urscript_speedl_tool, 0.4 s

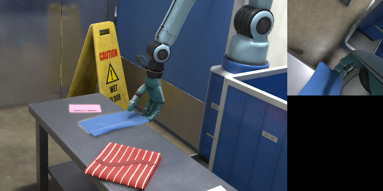R 27 631 1376, -56 73 -39, 59 68 43, 54, tips 18 21 148, 25 91 149, 5 95 149, -15 92 145, -33 94 130. Camera 652, 3 37 93, 100 -9 0

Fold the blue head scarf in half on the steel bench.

speedl(in_tool([0.000, 0.020, 0.023, 0.00, 0.00, 0.00]), a=5)
rq_move(138)
set_thumb([0.000, 0.000, 0.000])
set_index([0.000, 0.000, 0.000])
set_middle([0.000, -0.003, 0.000])
set_ring([0.000, 0.000, 0.000])
set_little([0.000, 0.000, 0.000])
